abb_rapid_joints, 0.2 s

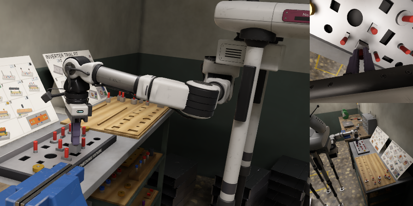R joints -102 93 84 97 87 96 133, 552 426 933, 0 1 -100, 79 -62 -1, 11. Torso joints 617. Camera -30 1107 1294, 42 -87 -25, -89 -45 9
MoveAbsJ [-102.0,92.8,83.9,96.8,86.9,96.0,133.0], vmax, fine, tool0;
g_MoveTo 11.2;
Set_torso [616.7];

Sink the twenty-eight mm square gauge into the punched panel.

MoveAbsJ [-102.1,92.4,84.3,97.2,87.3,95.5,132.9], vmax, fine, tool0;
g_MoveTo 0.0;
